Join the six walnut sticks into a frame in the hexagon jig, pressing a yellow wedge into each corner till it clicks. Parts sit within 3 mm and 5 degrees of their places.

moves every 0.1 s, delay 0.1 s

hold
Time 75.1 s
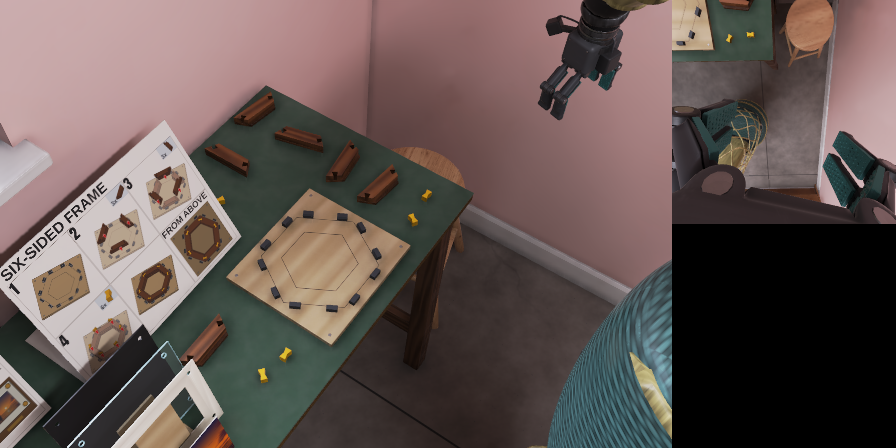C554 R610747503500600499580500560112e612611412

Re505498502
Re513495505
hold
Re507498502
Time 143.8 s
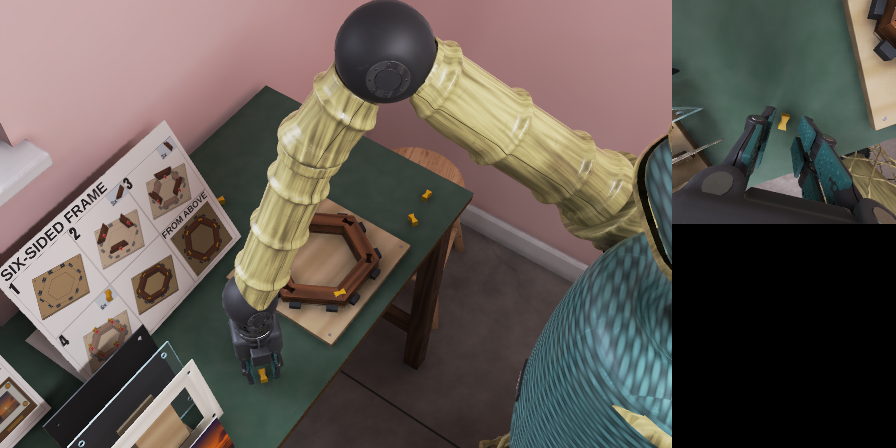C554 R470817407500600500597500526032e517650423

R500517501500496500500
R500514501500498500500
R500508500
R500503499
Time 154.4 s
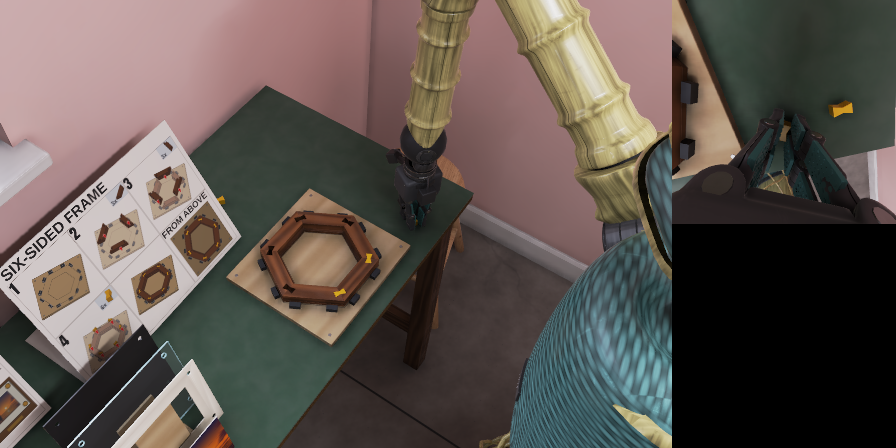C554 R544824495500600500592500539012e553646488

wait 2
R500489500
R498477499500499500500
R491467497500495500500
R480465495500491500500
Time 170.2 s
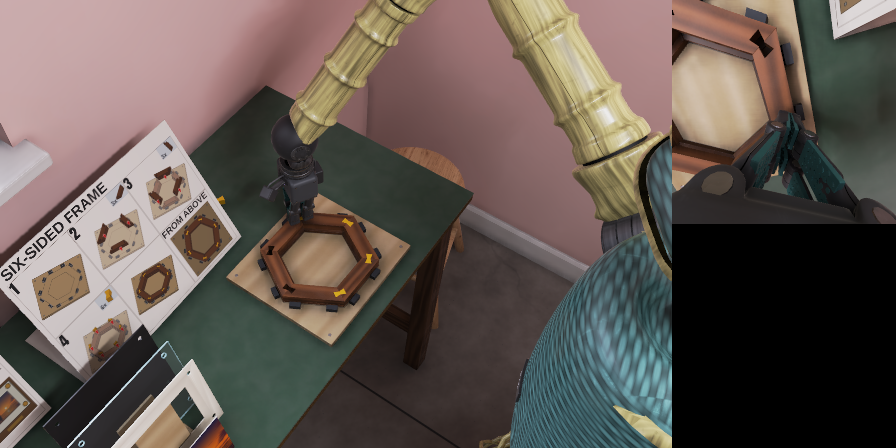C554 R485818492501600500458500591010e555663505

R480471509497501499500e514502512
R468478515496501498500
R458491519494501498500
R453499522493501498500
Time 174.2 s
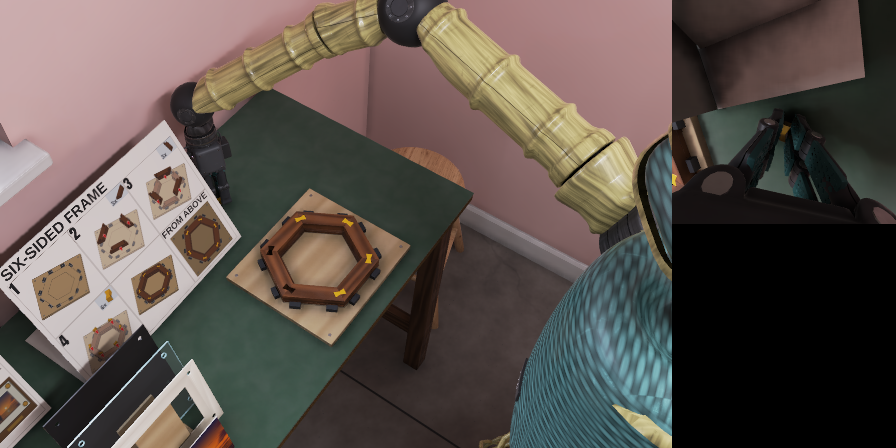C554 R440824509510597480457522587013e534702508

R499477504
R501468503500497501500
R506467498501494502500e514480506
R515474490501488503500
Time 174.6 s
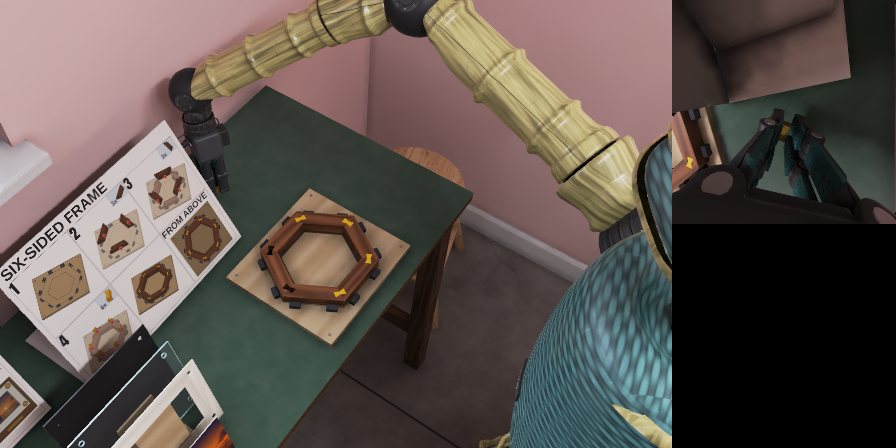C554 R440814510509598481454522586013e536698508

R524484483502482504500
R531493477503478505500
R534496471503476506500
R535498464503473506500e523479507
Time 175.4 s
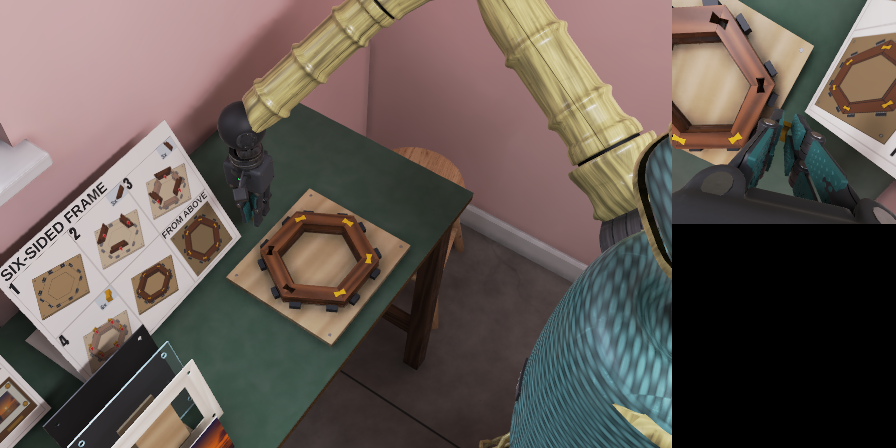C554 R464809484502600495406503535013e554677513

R517509465503479502500
R510512479502488501500
R503512492501495500500
R500507498
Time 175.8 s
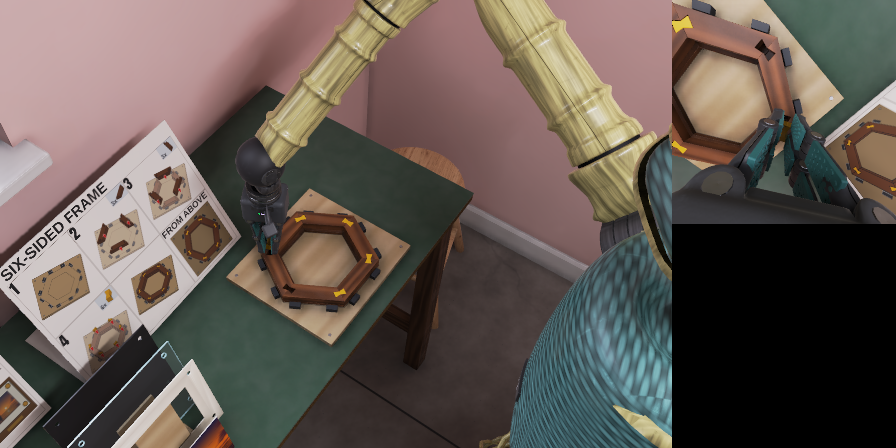C554 R470812471500600500401500510013e551672508

hold
hold
hold
hold
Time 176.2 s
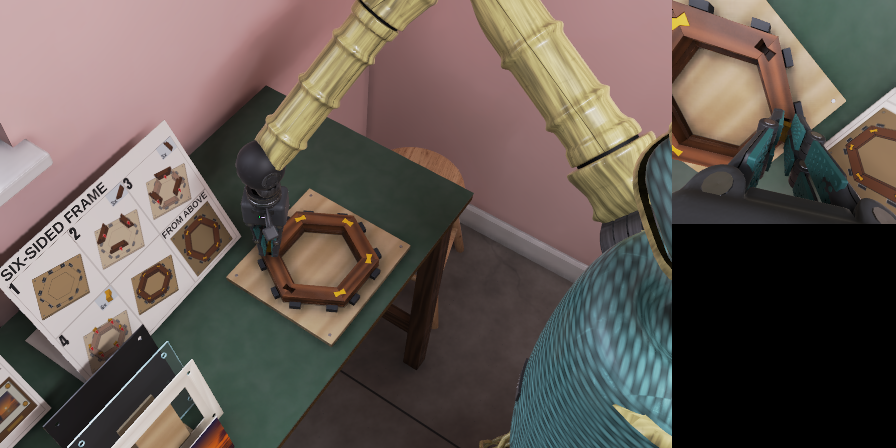C554 R470813471500600500400500510013e550673508

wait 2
R499503499
R499506499
R499506499
R499503500
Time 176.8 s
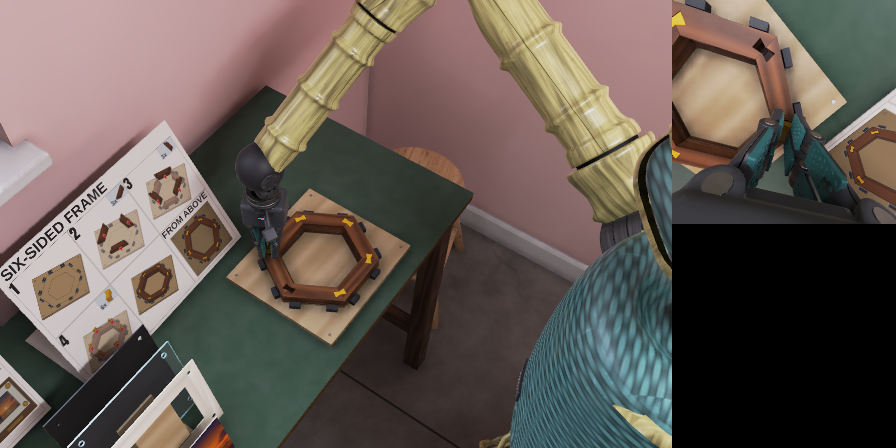C554 R470815471500600500400500510013e549674507

R500501499e501503503
R501501499
R501502500
hold
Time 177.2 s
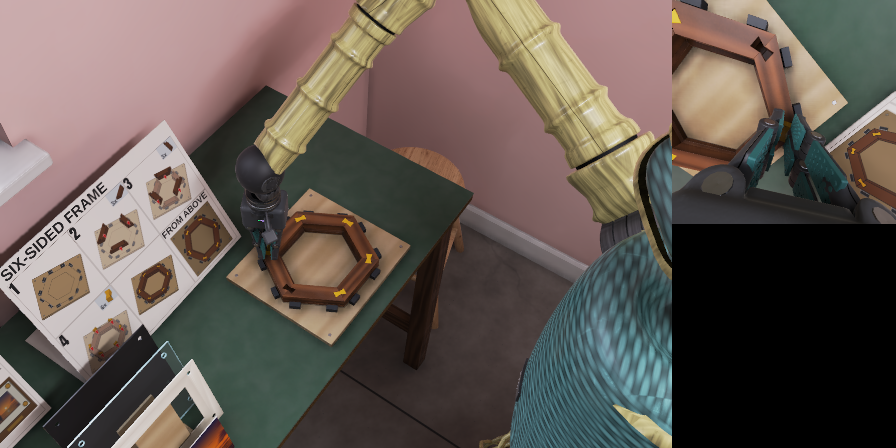C554 R470816471500600500400500510013e549675508

R501504500
R500506500
hold
hold
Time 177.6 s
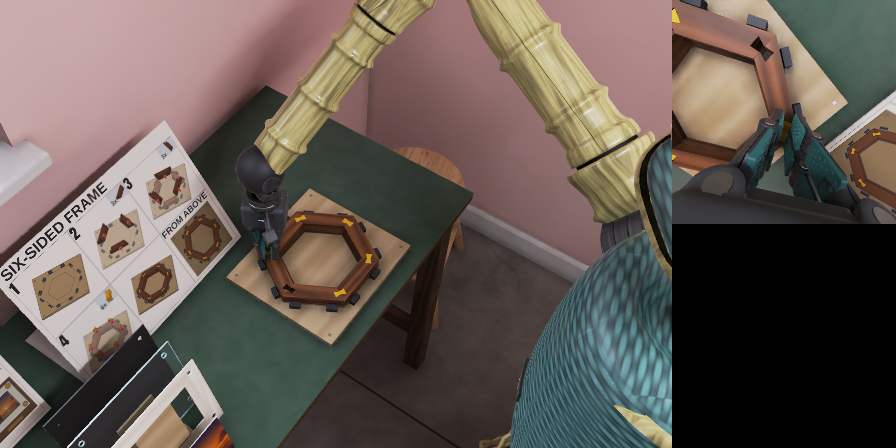C554 R470816471500600500400500510013e549675508

R501503500
R501501500
R501498500
R500496499
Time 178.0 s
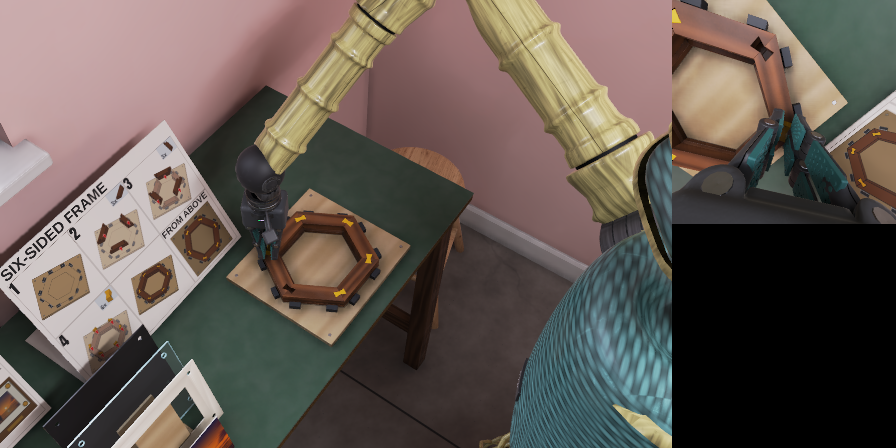C554 R470816471500600500400500510013e549675508

R500495499
hold
R500498500
hold
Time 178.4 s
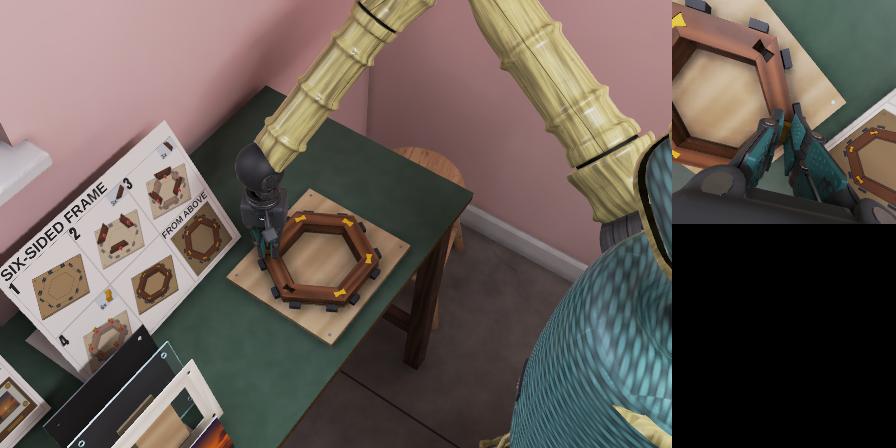C554 R470814471500600500400500510013e549674508

hold
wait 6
R500502500
R500505501
R500505500
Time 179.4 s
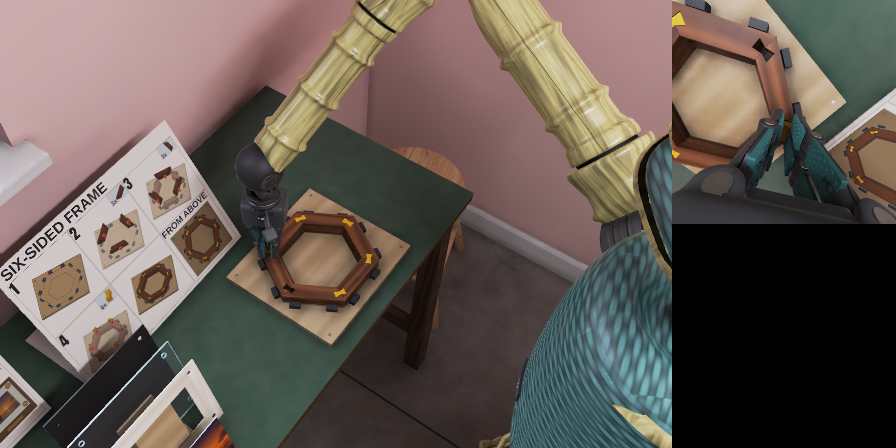C554 R470815471500600500400500510013e549674508

hold
R501501499
hold
R501502499
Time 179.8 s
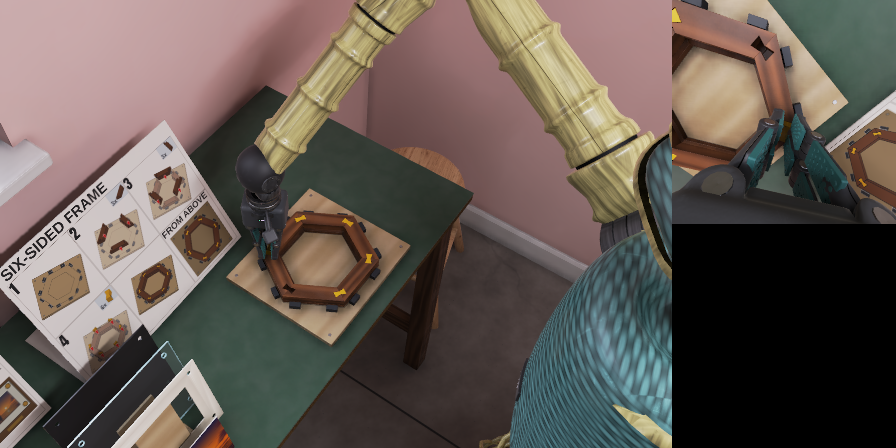C554 R470816471500600500400500510013e549674508

hold
R500504499
R500506499
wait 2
R500504500
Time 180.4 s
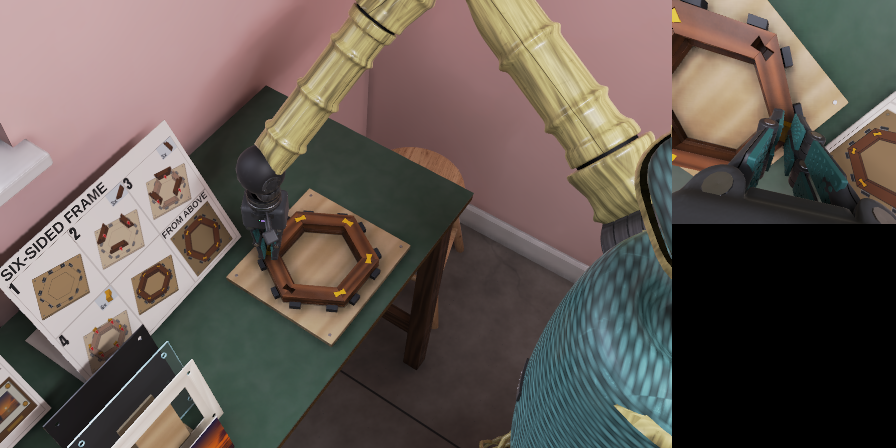C554 R470816471500600501400500510013e548674507

R500501500
R500498499
R500496499
R500495499
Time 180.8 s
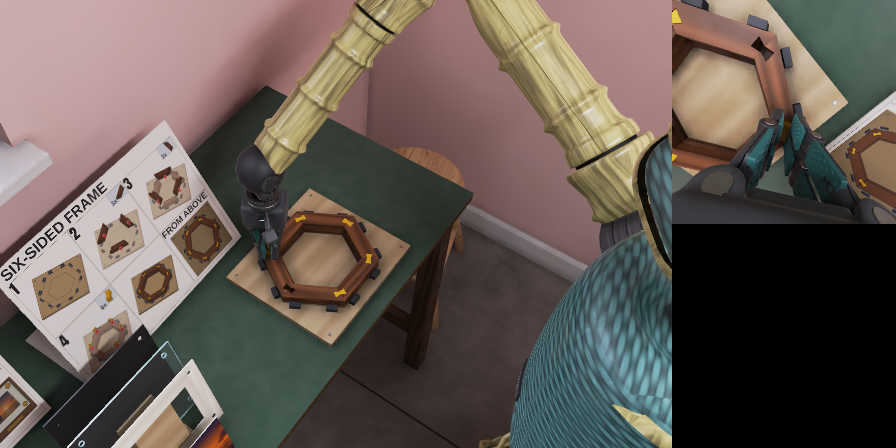C554 R470815471500600500400500510013e549674508

hold
R500499500
hold
hold
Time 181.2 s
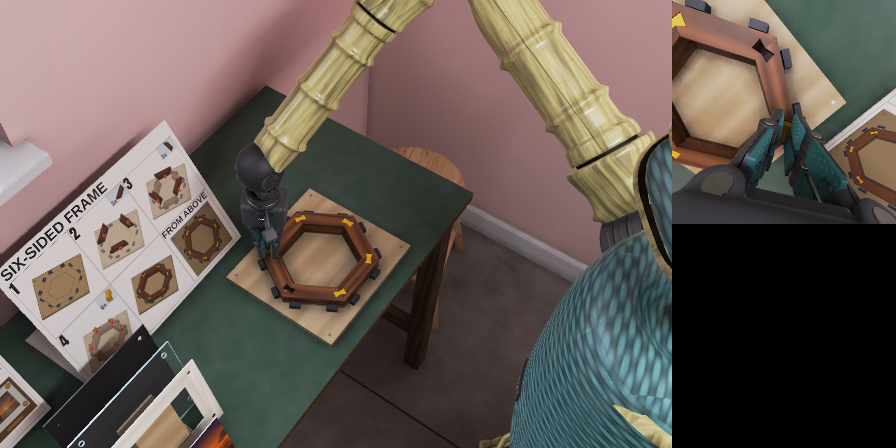C554 R470814471500600500400500510013e549674508

hold
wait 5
R500501500
R500503501
R500503501
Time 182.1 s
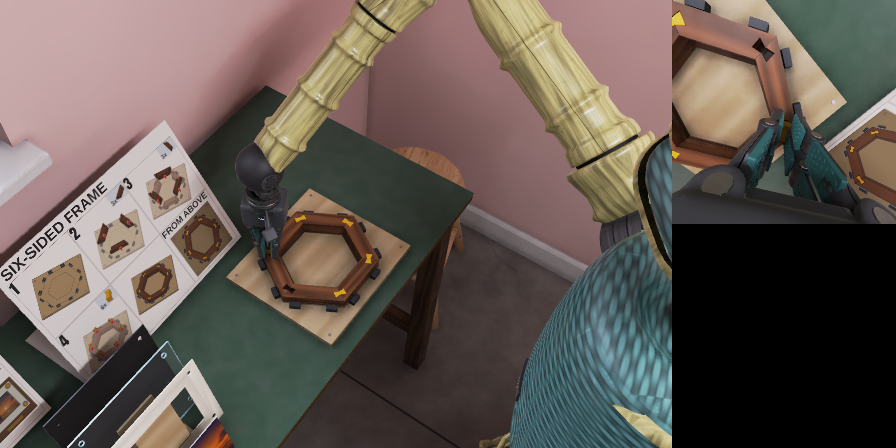C554 R470815471500600500400500510013e549674508

R500502500
R500501499
R501501499
hold
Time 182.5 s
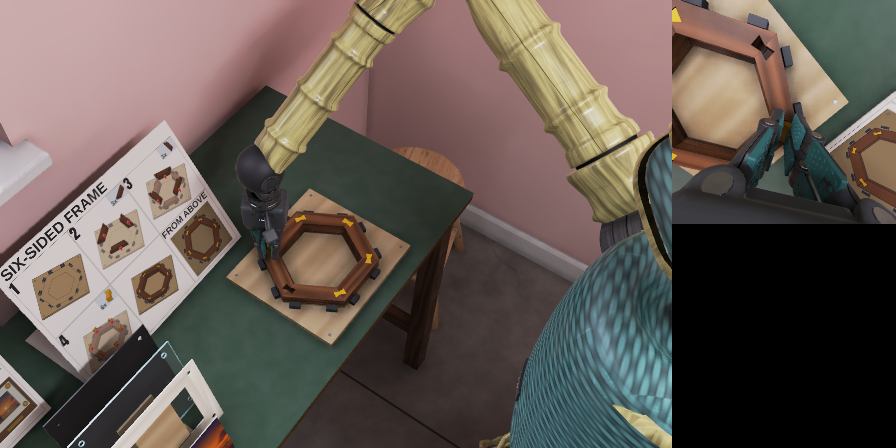C554 R470816471500600500400500510013e549674508

R500502500
R500503500
R500505500
Re499506502
hold
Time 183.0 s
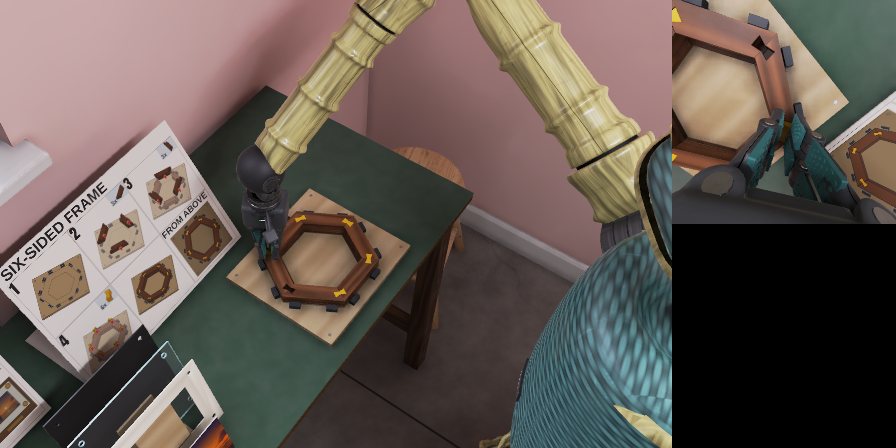C554 R470816471500600500400500510013e549674507

R500505500
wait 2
R500503500
R500500500
R500497500
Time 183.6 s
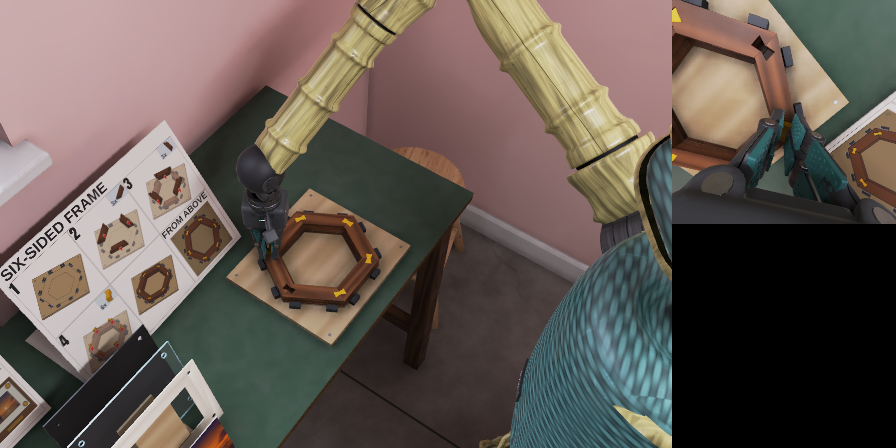C554 R470816471500600500400500510013e549675508

R500495499
R500495499
R500497499
hold
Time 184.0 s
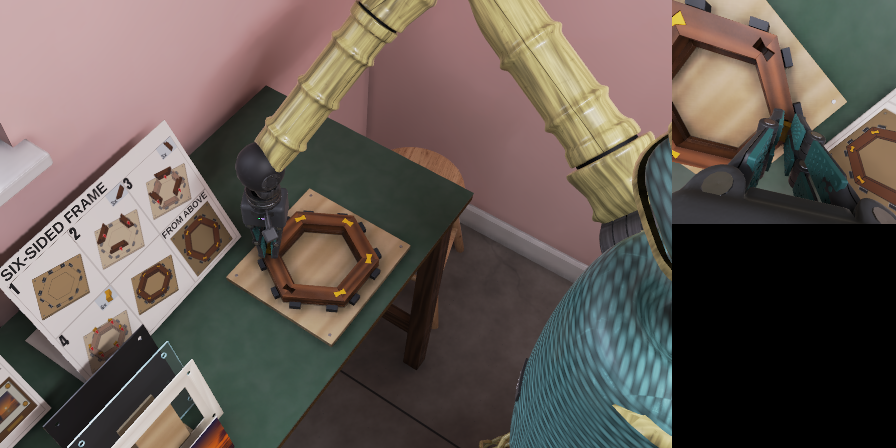C554 R470814471500600500400500510013e550674508

hold
hold
R500499500
hold
hold
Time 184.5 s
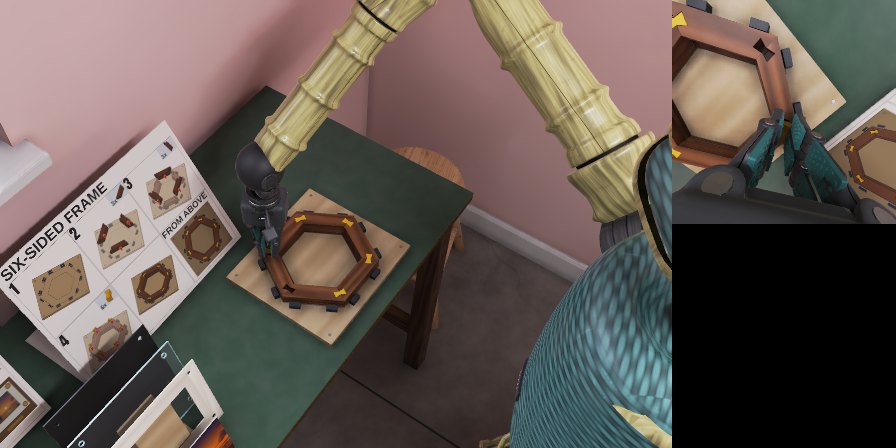C554 R470814471500600500400500510013e550674508

hold
R499502499
R499505499
R499505499
hold
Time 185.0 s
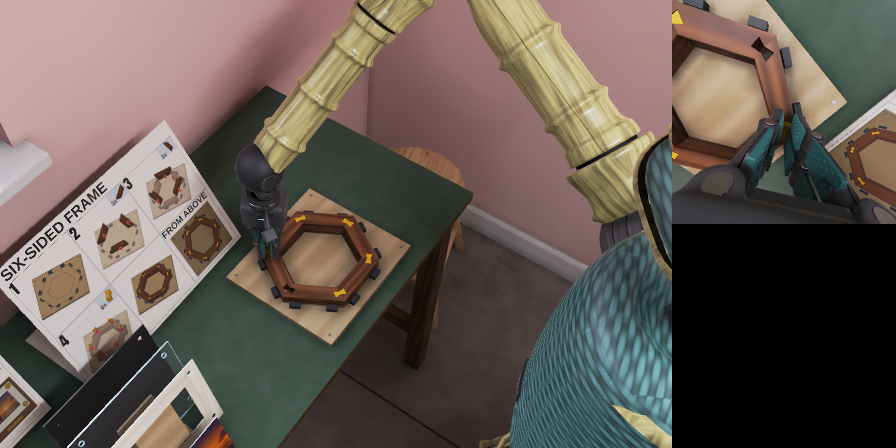C554 R470815471500600500400500510013e549674508

R501501499
hold
R501502499
hold
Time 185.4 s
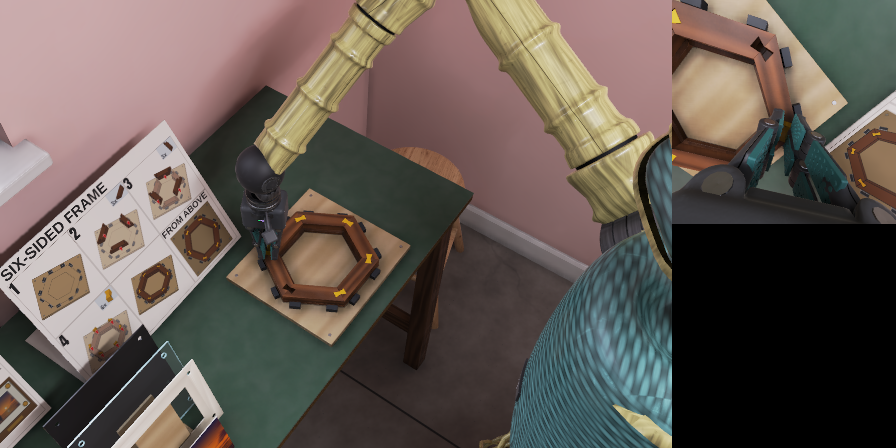C554 R470816471500600500400500510013e549674508

R501504500
R500506499
hold
hold
R501503500
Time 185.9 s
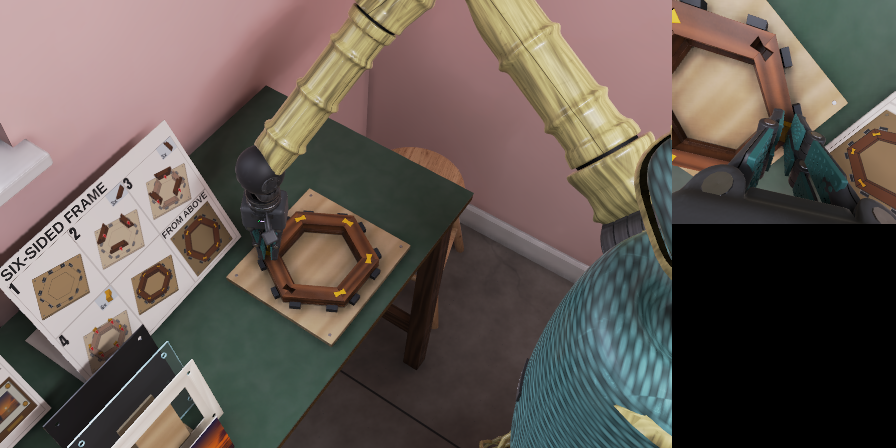C554 R470816471500600501400500510013e548674507

R501501500
R501498499
R500496499
R500495500
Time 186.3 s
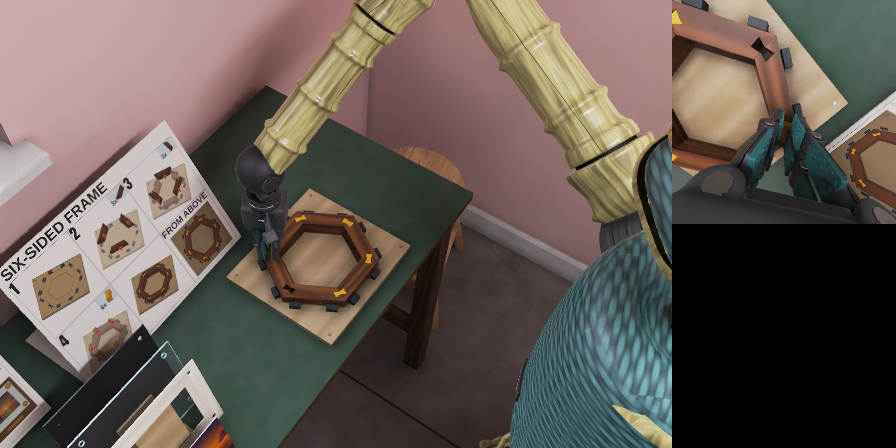C554 R470815471500600500400500510013e549674507

R500496500
hold
hold
hold
hold
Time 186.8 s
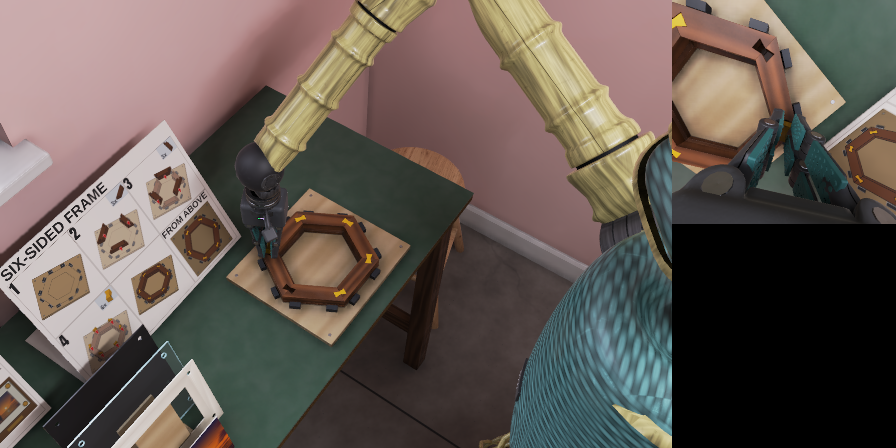C554 R470814471500600500400500510013e549673508

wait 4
R500502500500499500500
R499504501
R499504501
R500502500
R501501498
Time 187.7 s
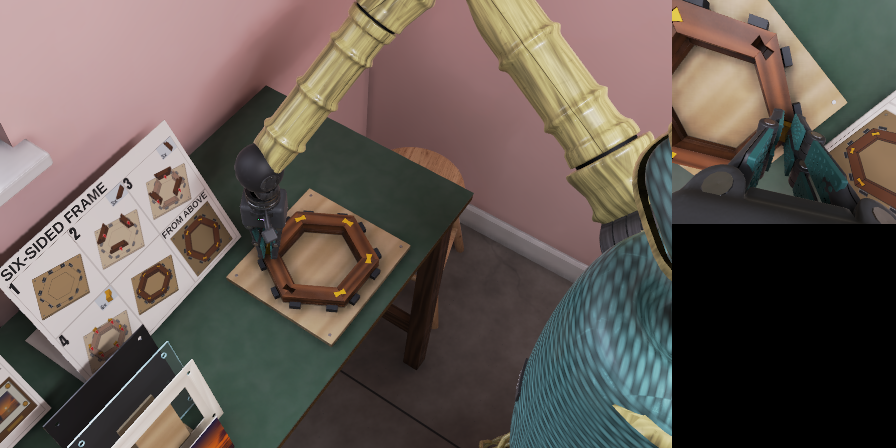C554 R470815471500600500400500509013e549674508

R501501498
R500502499
R500502500
R500504500
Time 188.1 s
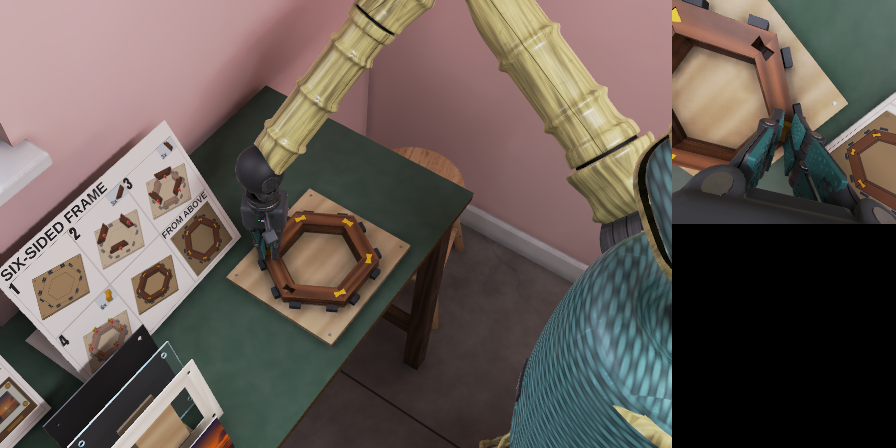C554 R470816471500600500400500509013e548674507

R500506500
hold
hold
R500503500e501505503
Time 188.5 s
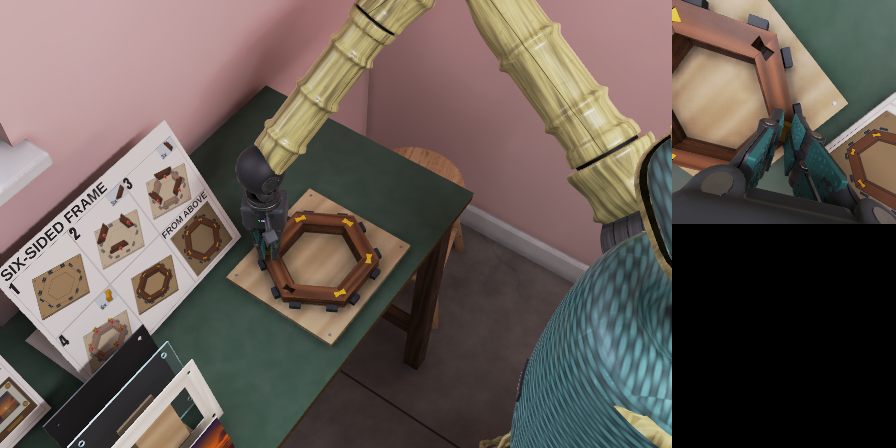C554 R470816471500600500400500509013e548674507

R500501500
R500498500
R500496499
R500495499
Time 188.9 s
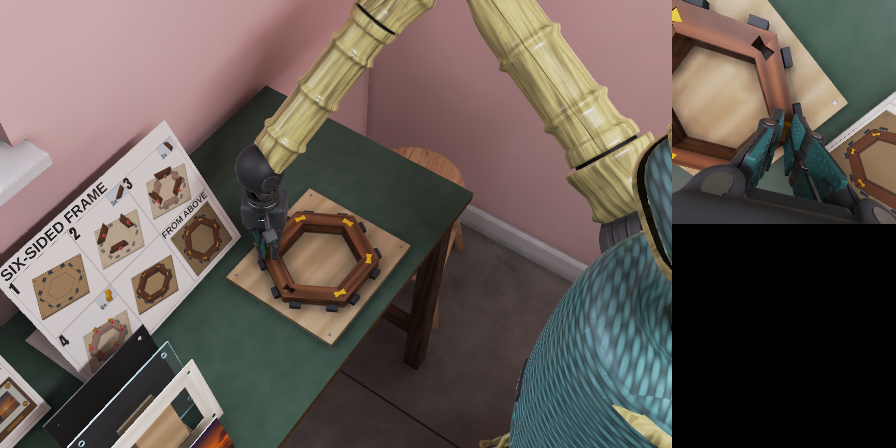C554 R470815471500600500400500509013e549675508

hold
hold
hold
hold
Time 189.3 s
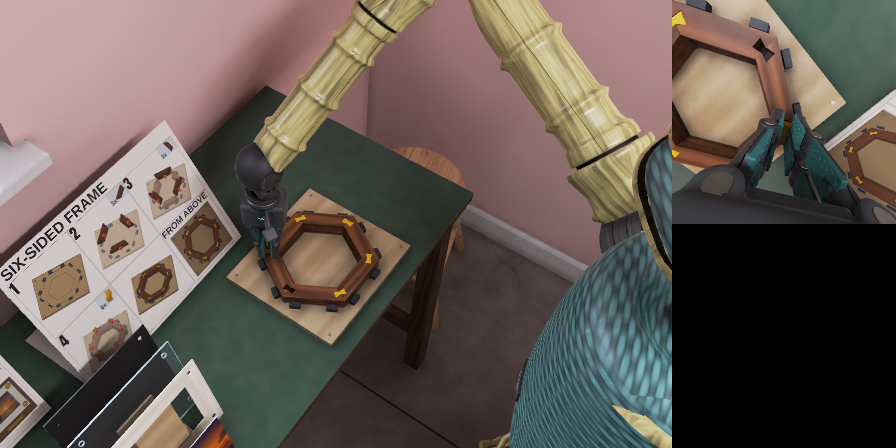C554 R470814471500600500400500509013e550674508

R500499499
hold
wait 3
R501502501
R501504501
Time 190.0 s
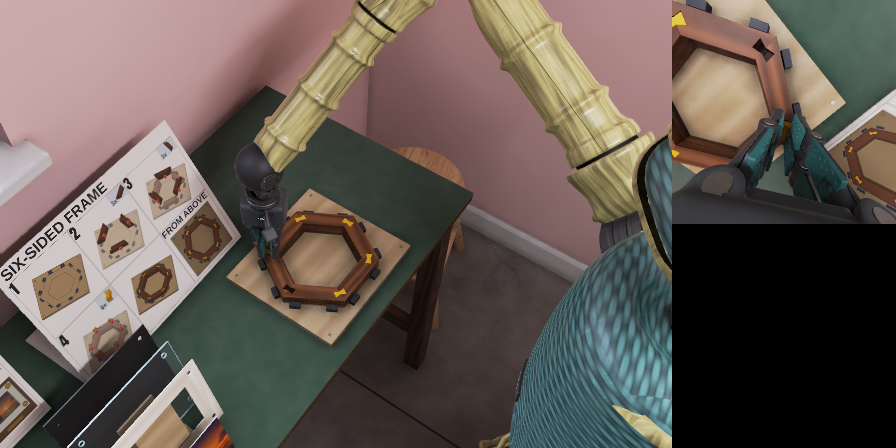C554 R470814471500600500400500509013e550674508

hold
R500502500
R501501499
R501501498
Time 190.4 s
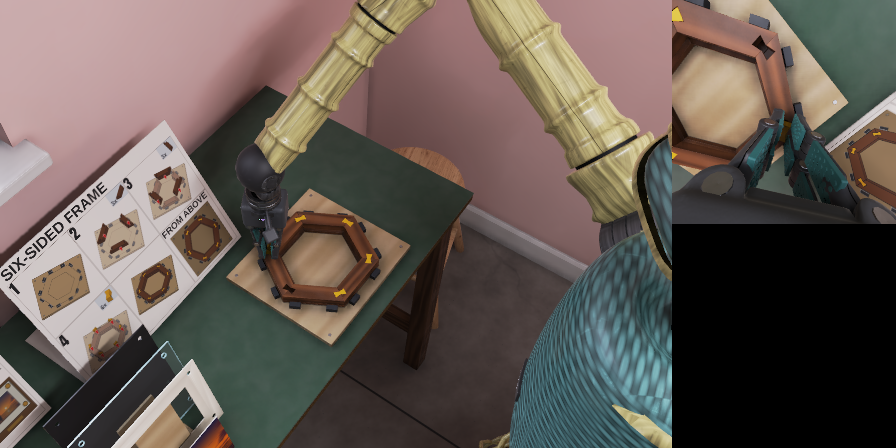C554 R470816471500600500400500509013e549675508

R500501499
R500502500
R500504500
R500505500
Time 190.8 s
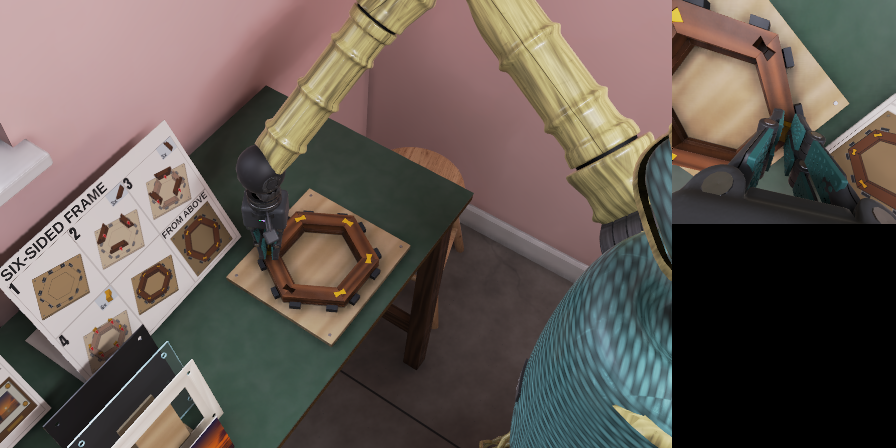C554 R470816471500600500400500509013e549675508

hold
R500506500
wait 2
R500503500
R500500500
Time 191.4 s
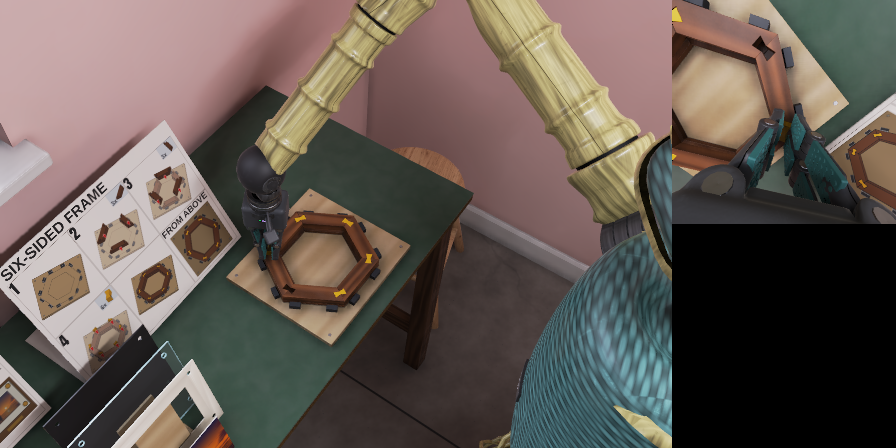C554 R470816471500600500400500509013e549675508

R500498500
R500495500
R500495499
R500496499
